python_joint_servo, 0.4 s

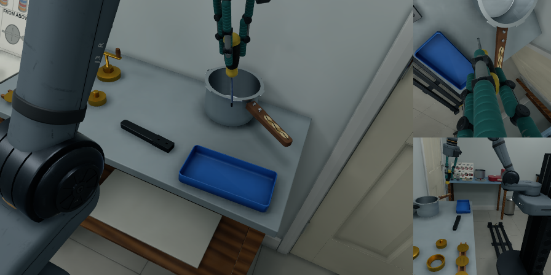R joints -1 9 20 74 -30 89 -133, 633 -79 281, 18 -10 -98, 97 17 16, 31. Torso joints 718. Base. Camera 66 -243 592, 68 23 -69, 41 -91 10
arm.servo_j([-0.015, 0.159, 0.350, 1.297, -0.530, 1.548, -2.316])
arm.gripper.move(0.031)
torso.move(0.718)
base.move(0.000, 0.000, 0.000)

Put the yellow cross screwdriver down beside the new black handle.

arm.servo_j([-0.247, 0.232, 0.217, 1.642, -0.606, 1.437, -1.707])
arm.gripper.move(0.000)
